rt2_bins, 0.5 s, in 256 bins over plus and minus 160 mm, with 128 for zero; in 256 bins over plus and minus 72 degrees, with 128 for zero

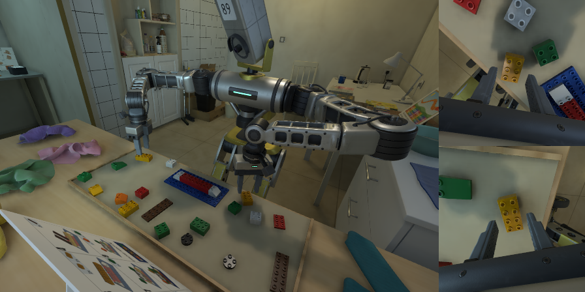R 337 -327 60, 0 0 -100, -95 -31 0, 45. L 316 145 60, 0 0 -100, 60 -80 0, 45. Base. Camera 802 303 493, -76 -43 -49, -51 86 5

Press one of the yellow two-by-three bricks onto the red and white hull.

0 128 128 128 128 128 128 150 128 128 103 128 128 128 150 128 128 128
